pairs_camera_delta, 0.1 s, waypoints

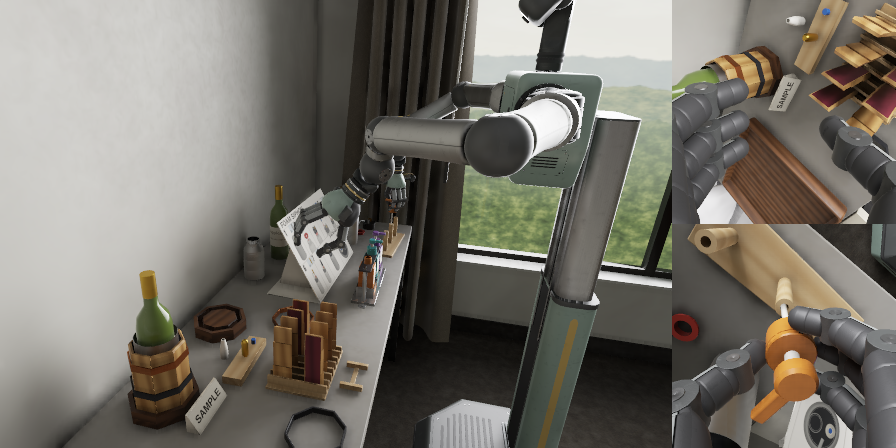R 239 -76 1816, -4 93 36, 44 34 -83, 27, tips 0 -19 144, 23 12 144, 0 26 147, -23 13 144. L -59 44 999, -64 73 25, 76 56 33, 48, tips 0 34 145, 23 -32 147, 0 -32 147, -23 -32 147. Base. Camera 1533, 3 -93 -36

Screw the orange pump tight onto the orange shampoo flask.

R: position x=-15 y=-24 z=-27 rotation rx=+0.0 ry=-8.2 rz=-3.6 grip=-14 thumb thumb_x=+0 thumb_y=+12 thumb_z=-4 index index_x=+0 index_y=-2 index_z=-1 middle middle_x=+0 middle_y=-19 middle_z=-5 ring ring_x=+0 ring_y=+0 ring_z=+0 | L: position x=+0 y=+0 z=+0 rotation rx=+0.0 ry=+0.1 rz=+0.1 grip=-1 thumb thumb_x=+0 thumb_y=+0 thumb_z=+0 middle middle_x=+0 middle_y=+0 middle_z=+0 ring ring_x=+0 ring_y=+1 ring_z=+0 | base forward=+0 left=+0 turn_left=+0.0
